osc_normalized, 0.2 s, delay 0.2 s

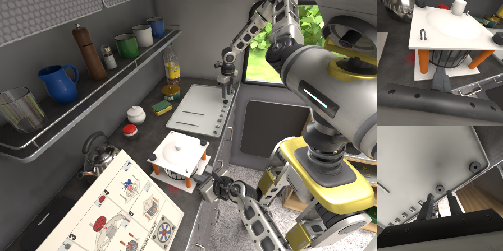R 114 -526 921, 0 0 -100, -83 -56 0, 33. L 379 -90 880, 48 -72 -50, -83 -55 -1, 0. Base. Camera 441 306 1491, -10 -74 -66, -98 20 -8

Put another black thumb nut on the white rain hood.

[0.005, -0.008, -0.098, 0.000, 0.000, 0.000, 0.40, 0.000, 0.000, 0.000, 0.000, 0.000, 0.000, 1.00, 0.000, 0.000, 0.000]
